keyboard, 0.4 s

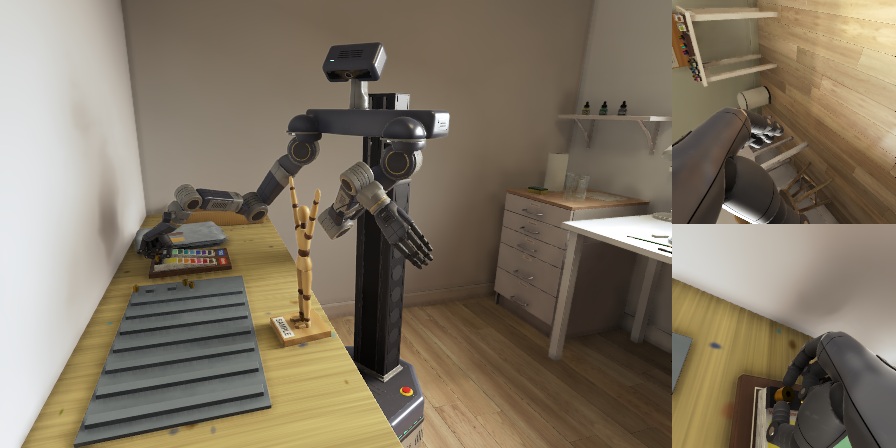R -576 482 1246, 0 100 0, -100 0 4, 8, tips 17 30 106, 18 63 108, 6 44 67, -10 40 59, -22 39 54. L 205 347 994, 69 65 31, -15 -29 95, 96, tips 15 12 123, 21 -106 124, 4 -106 125, -13 -107 122, -28 -104 102. Base. Camera 533, 0 27 96, 100 -1 0

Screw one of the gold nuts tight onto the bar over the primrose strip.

R> a1 w1 q44 thumb 1 0 0 index 0 1 -1 middle 0 0 5 ring 0 0 2 little 1 0 3
